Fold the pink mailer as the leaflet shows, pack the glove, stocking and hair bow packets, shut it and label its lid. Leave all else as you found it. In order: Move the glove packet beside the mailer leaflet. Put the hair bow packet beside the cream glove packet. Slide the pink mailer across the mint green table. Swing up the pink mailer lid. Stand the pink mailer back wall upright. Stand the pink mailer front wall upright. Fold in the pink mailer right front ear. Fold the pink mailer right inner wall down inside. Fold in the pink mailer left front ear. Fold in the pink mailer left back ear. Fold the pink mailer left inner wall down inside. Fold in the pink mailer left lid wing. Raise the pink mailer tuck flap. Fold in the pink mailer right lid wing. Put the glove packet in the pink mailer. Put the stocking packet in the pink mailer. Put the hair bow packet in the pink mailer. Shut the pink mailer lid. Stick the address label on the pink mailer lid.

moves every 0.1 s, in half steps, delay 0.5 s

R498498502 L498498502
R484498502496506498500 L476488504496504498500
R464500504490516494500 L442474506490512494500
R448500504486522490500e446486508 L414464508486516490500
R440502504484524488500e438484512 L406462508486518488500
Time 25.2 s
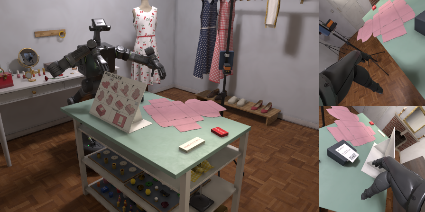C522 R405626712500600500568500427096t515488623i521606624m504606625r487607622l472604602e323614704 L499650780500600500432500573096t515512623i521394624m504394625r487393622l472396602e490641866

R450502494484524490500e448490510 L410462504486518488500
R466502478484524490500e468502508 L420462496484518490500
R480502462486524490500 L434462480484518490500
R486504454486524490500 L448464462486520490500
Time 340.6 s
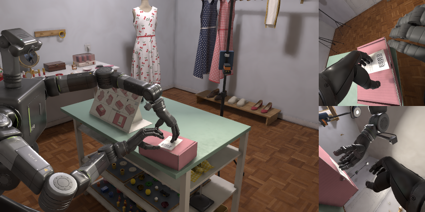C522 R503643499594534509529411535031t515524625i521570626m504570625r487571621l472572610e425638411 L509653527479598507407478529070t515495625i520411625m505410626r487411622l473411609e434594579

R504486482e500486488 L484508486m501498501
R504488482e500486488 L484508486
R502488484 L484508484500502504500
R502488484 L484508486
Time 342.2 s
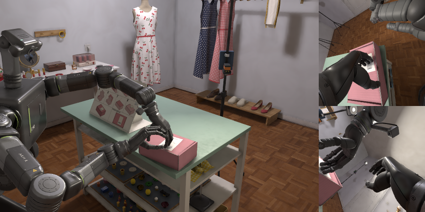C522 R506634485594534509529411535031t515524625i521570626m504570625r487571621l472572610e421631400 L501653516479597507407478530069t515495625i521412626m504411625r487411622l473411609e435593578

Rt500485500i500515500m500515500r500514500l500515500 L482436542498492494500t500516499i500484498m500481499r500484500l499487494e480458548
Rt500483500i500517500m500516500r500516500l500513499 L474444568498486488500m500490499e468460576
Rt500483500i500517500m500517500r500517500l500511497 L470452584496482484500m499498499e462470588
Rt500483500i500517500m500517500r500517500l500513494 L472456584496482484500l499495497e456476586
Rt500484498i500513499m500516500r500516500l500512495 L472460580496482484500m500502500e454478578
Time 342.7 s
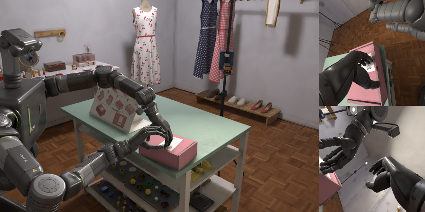C522 R506634485594534509529411535033t515523625i521571626m504571625r487572621l472573610e421631400 L500653516478597507407477530073t515496625i521410626m504408626r487410622l473410609e434592578

Ri500509498 L470460580498482486500e450482574
Rl499508496 L470458580498484486500e446482570
L472462574498484486500
L482476548498490490500
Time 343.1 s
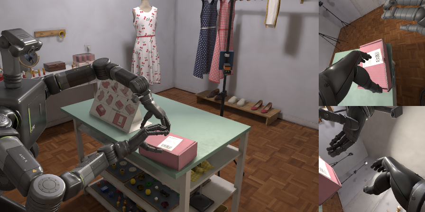C522 R506634485594534509529411535072t515503625i521591626m504591626r487591622l473589609e421631400 L496641528485599504404485522096t515511623i521394624m504392625r487394622l472399604e428584592

hold
hold
hold
hold
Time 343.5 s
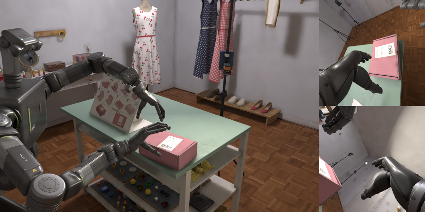C522 R506634485594534509529411535096t515488623i521605624m504606626r487607622l473601604e421631400 L491633544496600501401496510096t515512623i521394624m504394625r487394622l472398603e418580608

hold
Ll500498499
R496496500
hold
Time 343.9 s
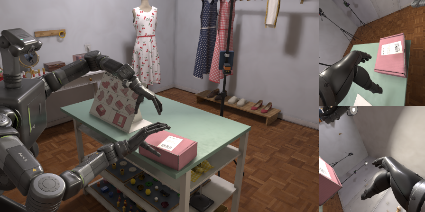C522 R506634485594534509529411535096t515488623i521606624m504606626r487607622l472604602e421631400 L489630550500600500400500505096t515512623i521394624m504394625r487394622l472398603e414579613

hold
hold
hold
hold
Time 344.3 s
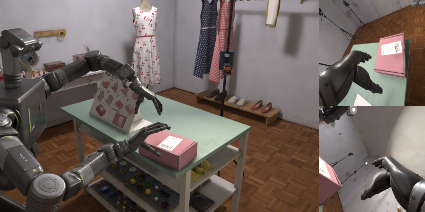C522 R506634485594534509529411535096t515488623i521606624m504606626r487607622l472605602e421631400 L489631550500600500400500506096t515512623i521394624m504394625r487394622l472397603e414579613

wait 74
L522510482502510510500t500491501i500507501m500503500r500502500l500502501
L548522464504522520500t500485501i500513501m500509500r500508500l500506503
L562532452506528526500t500490501i500515501m500513500r500511500l500508504
L560532454506526524500t500492501i500506500m500513500r500511500
L554532458504524520500i500505500m500505500r500509500l500505502
L548532464502520516500t500498500i500501500r500505500l500505502
L540536472502512510500t501487500i500507500m500502500r500503500
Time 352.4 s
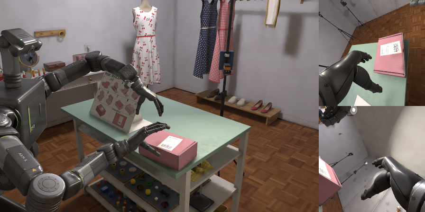C522 R506634485594534509529411535096t515488623i521606624m504606626r487607622l472605602e421631400 L492632548496600501401496510095t515507623i521399625m504396625r487395622l472398603e415580611

L532538480t500499500i500501500
L524536486t500490500i500506500m500505500
L516534492t500505500i500498500m500501500
L508530496
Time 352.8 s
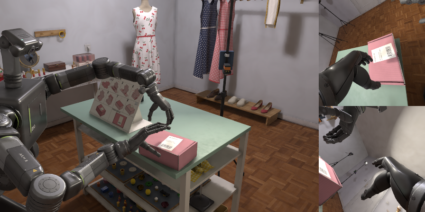C522 R506634485594534509529411535096t515488623i521606624m504606626r487607622l472605602e421631400 L504639539479598506406478527072t515496625i521410625m504409625r487409622l472406607e428585594

L502526500e502510494
L498520502
L498514500
L498510500
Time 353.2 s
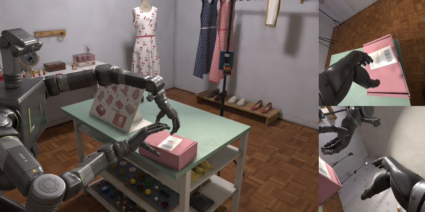C522 R506634485594534509529411535096t515488623i521606624m504606626r487607622l472605602e421631400 L510647535476597508408475530061t515489625i521415625m504412625r487411622l472409608e433591583

L496512502
L496510502i500499500
Lm500498501
hold
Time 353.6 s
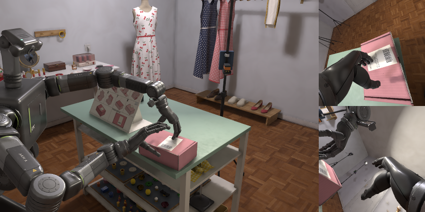C522 R506634485594534509529411535096t515488623i521606624m504606626r487607622l472605602e421631400 L511652534477597508408476530068t515495625i521412625m504412625r487411622l472409608e434594581

hold
L490478506500498500500t500506500i500492500m500491501r500495500l500496499
L480448514500496498500t500511500i501484500m500483501r500489500l500492497
L462428530498488490500t500515499i500484499m500481500r500488500l500489495
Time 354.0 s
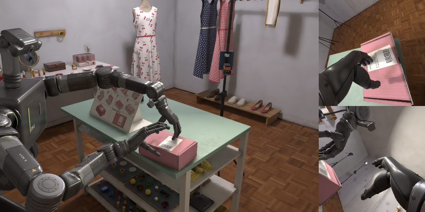C522 R506634485594534509529411535096t515488623i521606624m504606626r487607622l472605602e421631400 L511653534478597507407477530067t515495625i521412625m504413625r487411622l472409608e434594581

L438432542496482484500t500512498m500489499r500488499l500491495e454446592
L426442552496478480500m500497499e442448600
L424446552496478480500r500496500e438458592
L428450550496478480500e436466580
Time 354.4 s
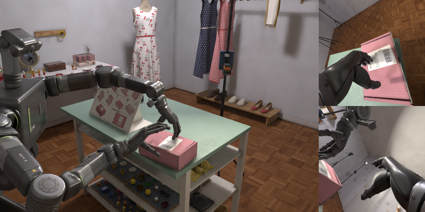C522 R506634485593534509529411535096t515488623i521606624m504606626r487607622l472605602e421631400 L511651535478597507407477529076t515498625i521407626m504407626r487408622l472406607e434594582

L434452544496478482500
L456470528498486490500
hold
L498498500
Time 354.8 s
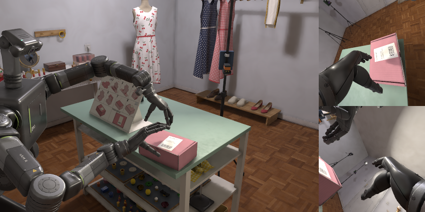C522 R506634485594534509529411535096t515488623i521606624m504606626r487607622l472605602e421631400 L499638543490599503402489518096t515512623i521395625m504393625r487394621l473398604e425584599

hold
L498498498500500500500
hold
hold
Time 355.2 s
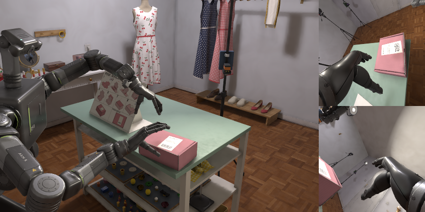C522 R506634485594534509529411535096t515488623i521606624m504606626r487607622l472605602e421631400 L489630551501600500400501506096t515513623i521395625m504394625r487393622l473399604e413578613

hold
hold
L498498500
hold
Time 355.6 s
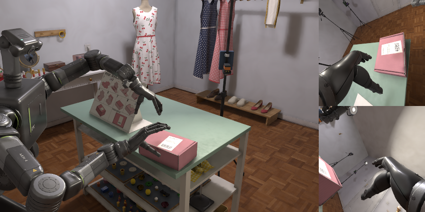C522 R506634485594534509529411535096t515488623i521606624m504606626r487607622l472605602e421631400 L489631550500600500400500506096t515513623i521395625m504394625r487393622l473399604e413578613

hold
hold
hold
hold
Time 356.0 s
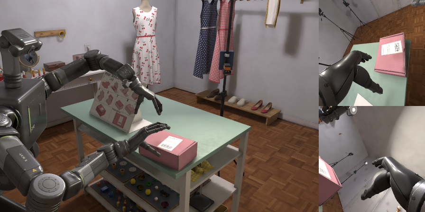C522 R506634485594534509529411535096t515488623i521606624m504606626r487607622l472605602e421631400 L489631550500600500400500506096t515513623i521395625m504394625r487393622l473399604e413578613

hold
hold
hold
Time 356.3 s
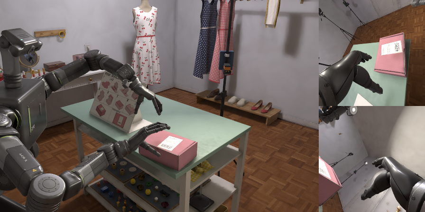C522 R506634485594534509529411535096t515488623i521606624m504606626r487607622l472605602e421631400 L489631550500600500400500506096t515513623i521395625m504394625r487393622l473399604e413578613

hold
hold
hold
hold
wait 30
done
